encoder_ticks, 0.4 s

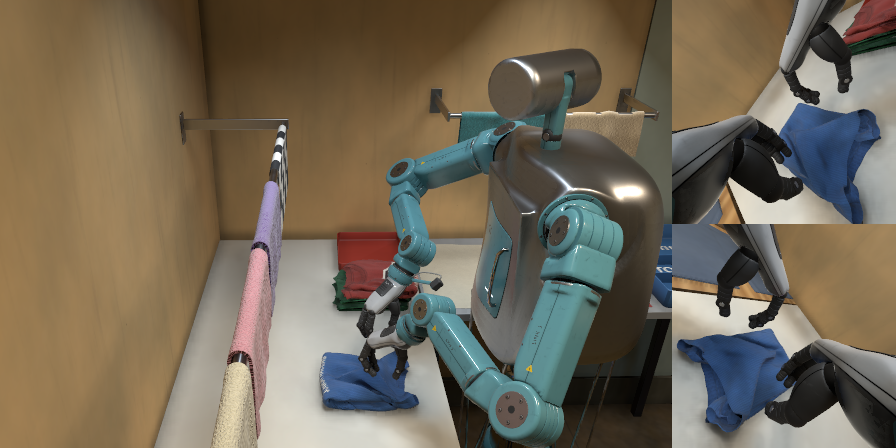R joints 63 31 -102 120 18 -69 77, 356 -41 104, -3 0 -100, 89 45 -3, 32, tips 15 23 124, 21 71 125, 4 71 125. L joints 26 38 -61 125 14 -74 46, 354 96 104, -4 0 -100, -91 42 3, 33, tips 15 -23 124, 21 -71 126, 4 -71 126. Torso joints 388. Base. Camera 453 1142 986, 1 -89 -45, -100 -1 0
2765,2405,891,3415,2253,1257,2929,32,15,23,124,21,71,125,4,71,125,2348,2478,1352,3472,2205,1210,2570,33,15,-23,124,21,-71,126,4,-71,126,388,0,0,2048

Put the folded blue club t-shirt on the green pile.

2791,2398,906,3354,2290,1305,2894,33,15,24,124,21,71,125,4,71,125,2385,2460,1367,3415,2230,1234,2545,33,15,-24,124,21,-70,126,4,-71,125,388,0,0,2048
